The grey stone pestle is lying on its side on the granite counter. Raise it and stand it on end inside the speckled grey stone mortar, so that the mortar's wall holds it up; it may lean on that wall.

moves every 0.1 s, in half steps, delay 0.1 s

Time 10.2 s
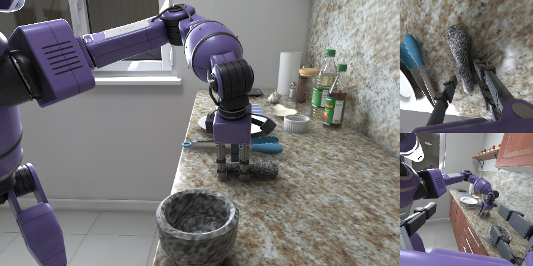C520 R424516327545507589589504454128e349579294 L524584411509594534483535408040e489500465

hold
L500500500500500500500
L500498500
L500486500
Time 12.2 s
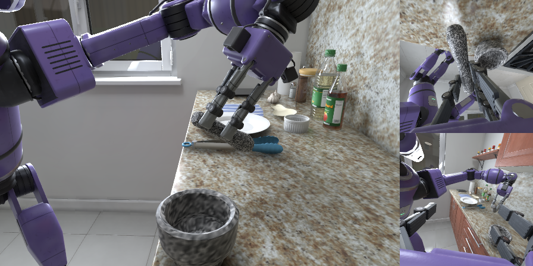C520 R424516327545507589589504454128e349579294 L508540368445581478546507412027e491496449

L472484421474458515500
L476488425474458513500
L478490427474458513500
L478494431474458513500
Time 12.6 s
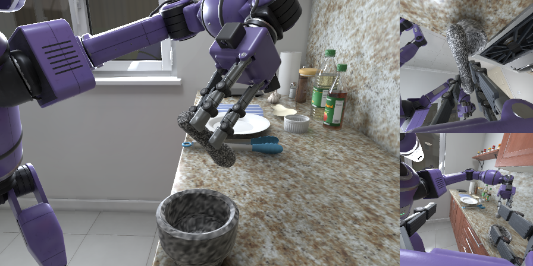C520 R424516327545507589589504454128e349579294 L502537350448567447571499430027e490497455

L480498437474458511500
L483500450476462507500
L487502462480468506500
L493502476486476504500
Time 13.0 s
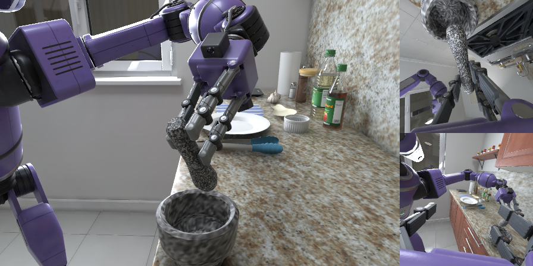C520 R424516327545507589589504454128e349579294 L498536336463550422589495454027e489498463

L494504486490484504500
L498502494494492502500
hold
hold
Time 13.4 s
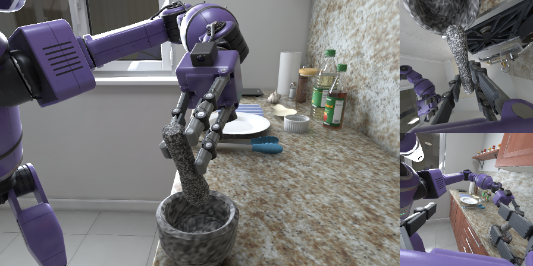C520 R424516327545507589589504454128e350579294 L497537332472542414594495467027e489499465

hold
L498520500
L498544500
L498564498
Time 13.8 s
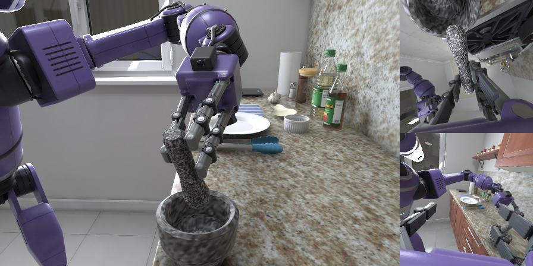C520 R424516327545507589589504454128e349579294 L497540332472543414594494467027e489499465

L500568498
L500560500e504502486
L500546502e502496486
L498530502
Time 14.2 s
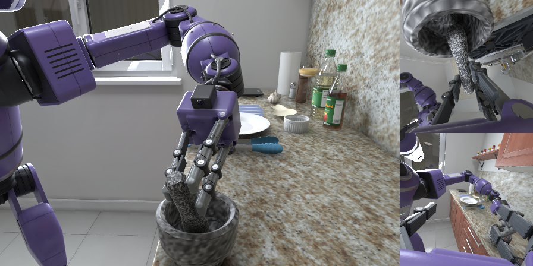C520 R424516327545507589589504454128e349579294 L497553332472542414594494467027e490501462

L500524502
L500516500
L500510500
hold
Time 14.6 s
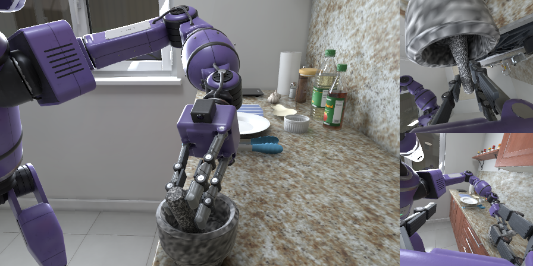C520 R424516327545507589589504454128e350579294 L497558332472543414594494467027e491502461

hold
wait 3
L498502498500500500525
hold
hold
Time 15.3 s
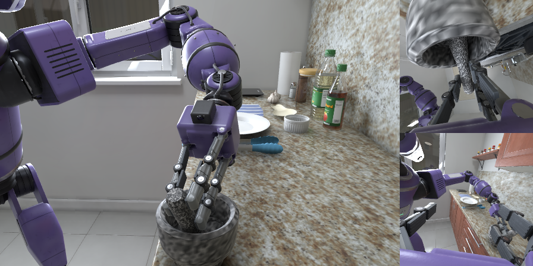C520 R424516327545507589589504454128e350579294 L497559332472543414594494467027e491502461

hold
hold
hold
L502498504
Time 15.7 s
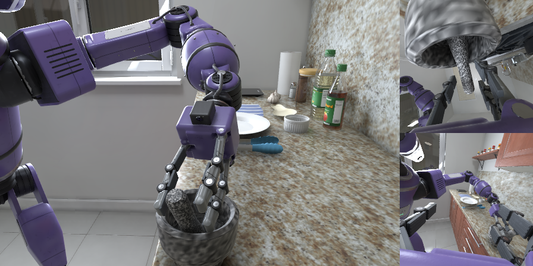C520 R424516327545507589589504454128e349579294 L497559332472543414594494467052e491502460

L506488516
L511472534500500500533
L519452552
L520438567
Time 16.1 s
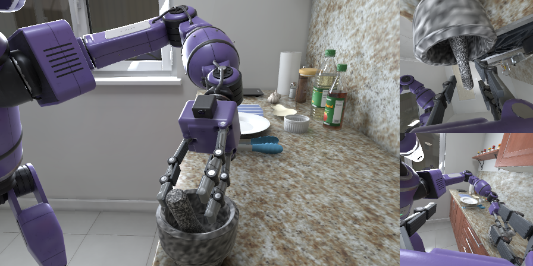C520 R424516327545507589589505454128e350579294 L498556336472543414594494467052e490501464

L520430571
L520428567
L519438554
L515452540
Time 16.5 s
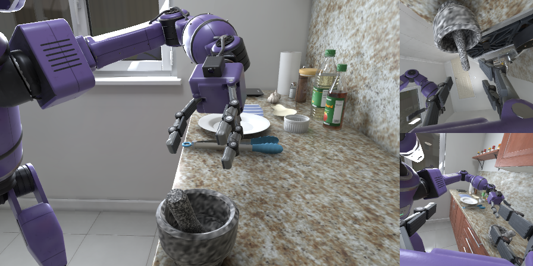C520 R424516327545507589589504454128e349579294 L502541350473543414594494467080e484502479

L508474520
L502490506
hold
hold
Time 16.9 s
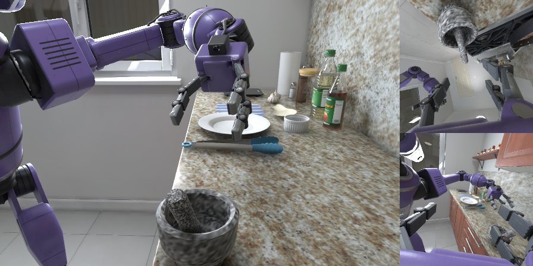C520 R424516327545507589589504454128e350579294 L504535356472543414594494467085e482504484

hold
hold
hold
hold
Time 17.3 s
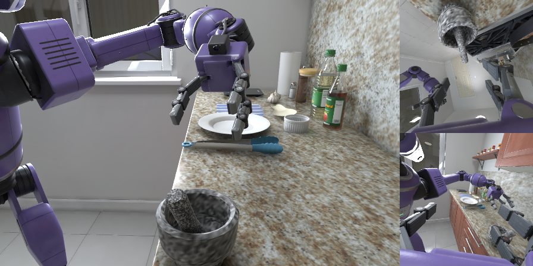C520 R424516327545507589589504454128e350579294 L504535356472543414594494467085e482504484

hold
hold
hold
hold
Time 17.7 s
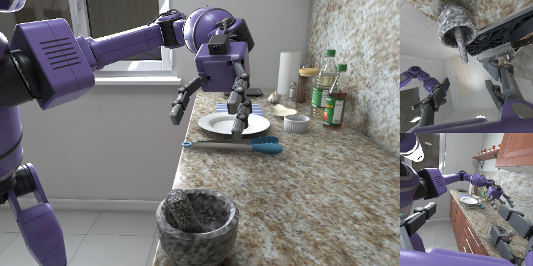C520 R424516327545507589589504454128e350579294 L504535356472543414594494467085e482504484

done
